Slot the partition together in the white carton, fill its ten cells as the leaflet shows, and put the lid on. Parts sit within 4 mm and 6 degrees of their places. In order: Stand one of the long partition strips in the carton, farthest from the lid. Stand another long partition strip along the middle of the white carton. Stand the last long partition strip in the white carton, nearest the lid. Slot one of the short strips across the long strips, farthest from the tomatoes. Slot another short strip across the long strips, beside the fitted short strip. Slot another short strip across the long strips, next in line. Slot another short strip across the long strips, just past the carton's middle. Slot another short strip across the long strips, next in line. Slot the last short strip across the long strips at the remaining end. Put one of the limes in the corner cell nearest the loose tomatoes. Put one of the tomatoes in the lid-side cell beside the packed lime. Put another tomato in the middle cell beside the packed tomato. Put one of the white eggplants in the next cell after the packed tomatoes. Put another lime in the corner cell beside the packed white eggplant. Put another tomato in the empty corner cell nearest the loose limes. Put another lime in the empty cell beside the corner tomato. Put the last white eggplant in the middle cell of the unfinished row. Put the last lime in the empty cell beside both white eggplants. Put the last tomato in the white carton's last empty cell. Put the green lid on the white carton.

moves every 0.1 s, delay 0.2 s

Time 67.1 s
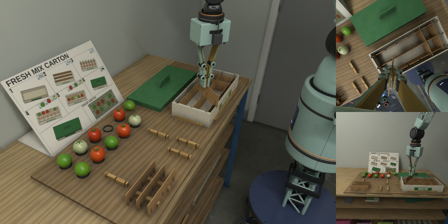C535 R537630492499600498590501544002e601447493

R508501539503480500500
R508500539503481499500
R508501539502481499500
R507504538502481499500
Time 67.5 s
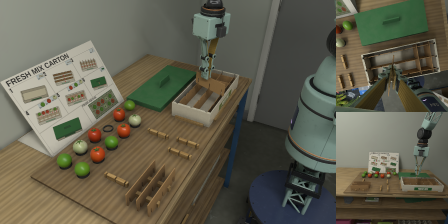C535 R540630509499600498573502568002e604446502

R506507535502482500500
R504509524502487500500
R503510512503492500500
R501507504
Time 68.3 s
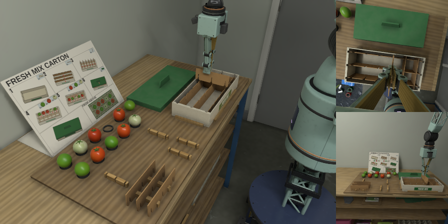C535 R544634526499600501549500587002e602448512

hold
hold
R500504500
R500508500
R499511500499499500500
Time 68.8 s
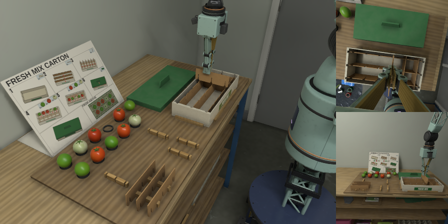C535 R544635526499600501549500587002e602448512

R500512500
R500513500500500500500
R500514500
R500516500
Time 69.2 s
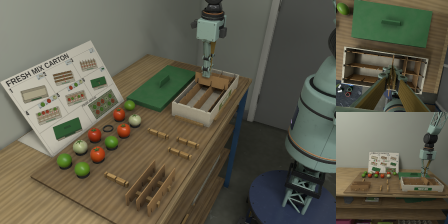C535 R544640526500600500548500588002e598450513

R500518500
R500518500
R500517500
R500512500
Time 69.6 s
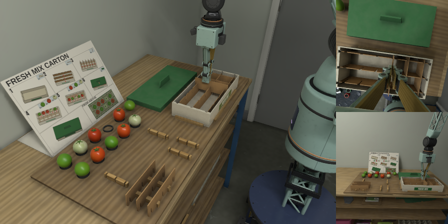C535 R544647526500600500548500588002e591454514

R500508500
R500504500
hold
hold
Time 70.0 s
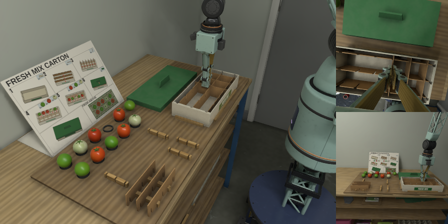C535 R544652526500600500548500588002e586457516

R501500500500500500510
R501500500500500500506
R500500500
hold
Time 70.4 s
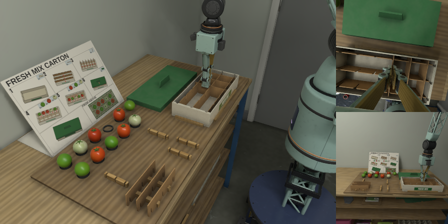C535 R544652526500600500548500588004e586457516

hold
hold
R500492500
R500484499500500500506
R497476491500502500500
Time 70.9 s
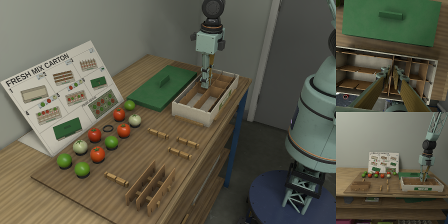C535 R544652526500600500548500588012e586457516

R491475481500504500500
R485481467500509499500
R480490457500515499500
R476498451499517500500
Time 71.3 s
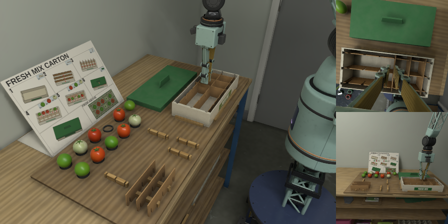C535 R542643522499600501551500586018e593452511

R477499449499518500500
R478500450498518500500
R476501449498517501500
R477501450498517501500
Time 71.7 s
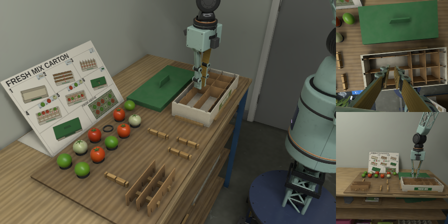C535 R533640503501600502570498572018e591453499

R477501449497518501500
R477500449497518501500
R477501449498517501500
R477501448498517501500
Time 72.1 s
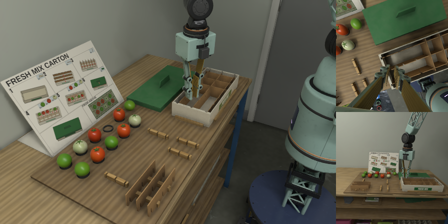C535 R523640482501600502586498551018e586456486

R477501449498518501500
R477501450497518501500
R477501449497518501500
R477501449498518501500
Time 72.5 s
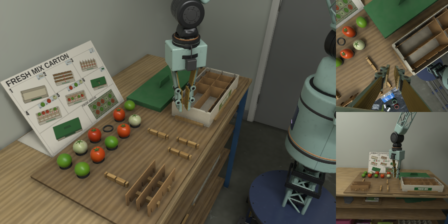C535 R514640461501600502596499527018e581460474

R477501449498517501500
R477501450498517501500
R477501450498518501500
R477501449498518501500
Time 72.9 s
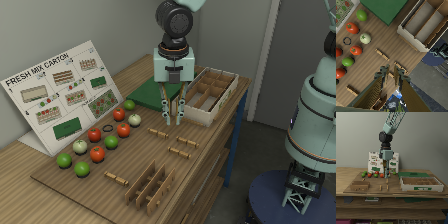C535 R504640439501600502600499501018e576466463

R476501449498517502500
R477501450498517502500
R477501450498517501500
R480503456499515501500
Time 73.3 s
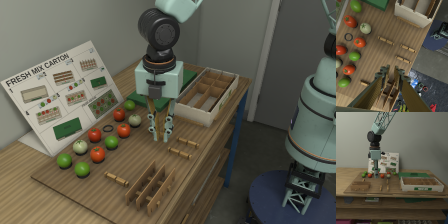C535 R494640418501600501597499474018e571473451

R483505463499512501500
R489507475498507502500
R493508487
R497505496
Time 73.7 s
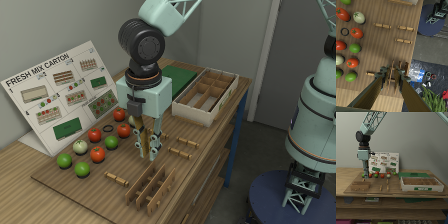C535 R486640399502600502589499453018e566482441

hold
hold
hold
hold
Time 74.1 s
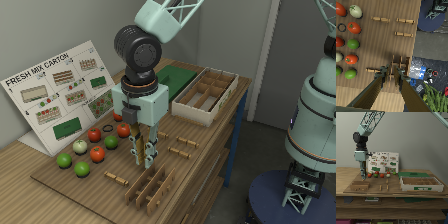C535 R484643396500600501588500452018e565484439

hold
hold
R500504499
R500508498
R500514498
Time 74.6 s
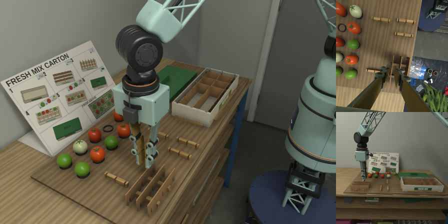C535 R484643396500600500588500452018e565484439

R500517499
R500517499
R500513499
R500509500
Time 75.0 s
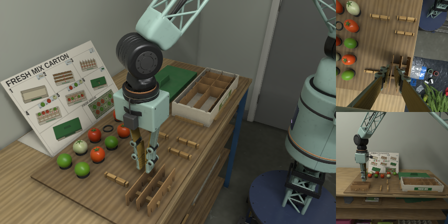C535 R484648395500600500588500452018e563487438

R500506501
R500504500
R500501500
hold
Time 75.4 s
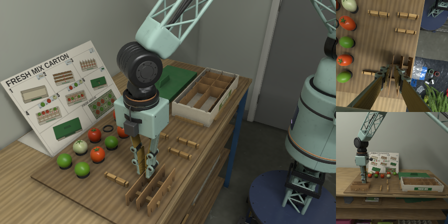C535 R484652395500600500588500452018e561489437

R500500500500500500482
R500500500
hold
hold
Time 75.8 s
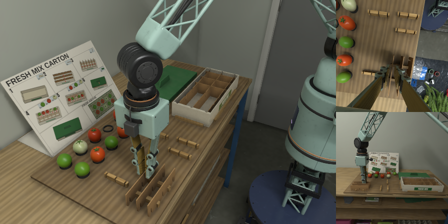C535 R484653395500600500588500452017e561489437

hold
hold
R500491500
R500480501
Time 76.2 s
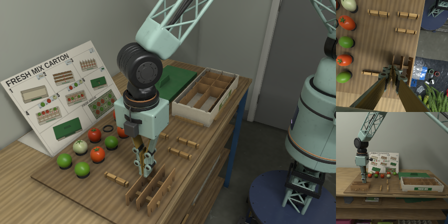C535 R484653395500600500588500452002e561489437

R502465503
R504458508500499499500
R510460522500494499500
R516470537500489499500
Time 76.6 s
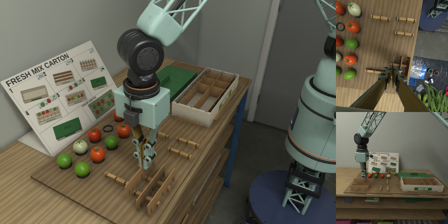C535 R484642396499600500588500452002e565485439

R520482546500484499500
R521490549501482499500
R522496550502481498500
R523498551502480498500
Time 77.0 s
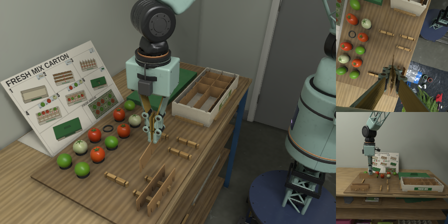C535 R491631412499600498595501469002e574472449

R522500550502480499500
R522500551502480499500
R523500551502481499500
R523500551502481499500
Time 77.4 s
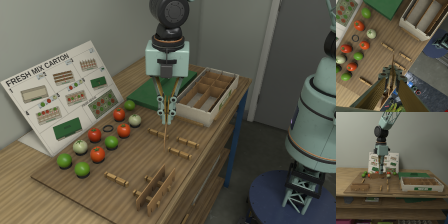C535 R501630433499600498600501498002e580463461

R523501550502480499500
R522500550502480498500
R522500550502481498500
R522500551502481499500
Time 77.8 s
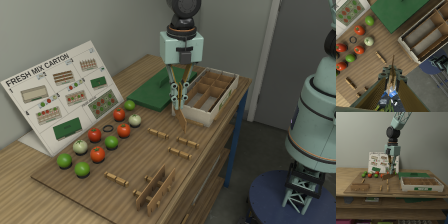C535 R511630455499600498596502527002e586457473

R522501550502481499500
R522500550502481499500
R522500550503480499500
R522500551503480499500
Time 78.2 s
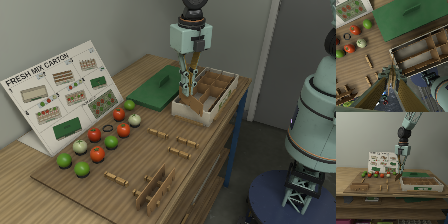C535 R520630476499600498585502553002e591453485

R523500551502481499500
R522501550502481499500
R520503546502482499500
R517506539503485499500
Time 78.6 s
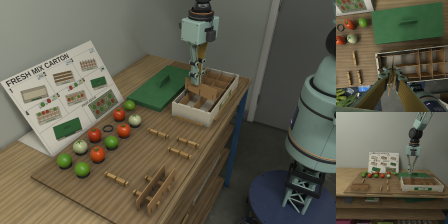C535 R530630497500600498566502575002e597449496

R511510526503489499500
R506511512503493499500
R501508504
hold
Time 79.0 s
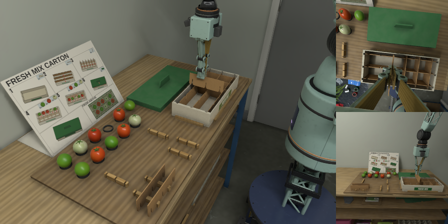C535 R536633512500600498550502587002e599448504

hold
hold
hold
hold
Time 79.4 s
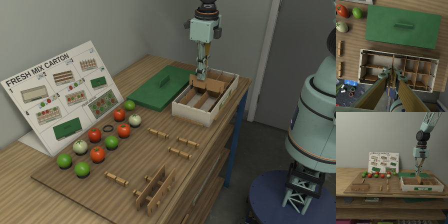C535 R536634512501600501548499588002e597449504

hold
R501504500
R501508500499500501500
R500511500
R500511500
R500513499
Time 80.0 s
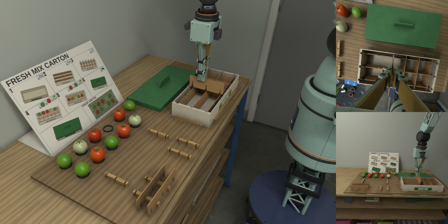C535 R536636512500600500548500588002e596450504

R500515500
R501516500
R501518500
R500518500
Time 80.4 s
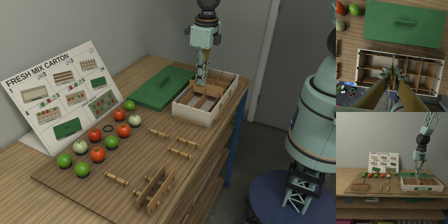C535 R536642512500600500548500588002e591453505

R499517500
R500513500
R500509500
hold
